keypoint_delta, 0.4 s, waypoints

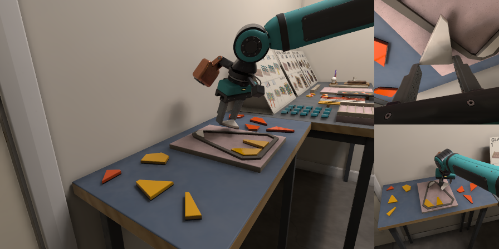R 116 173 636, -21 93 30, -82 0 -57, 50. Camera 229, -1 29 96, 100 4 0

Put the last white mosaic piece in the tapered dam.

R432504470550500479545500554
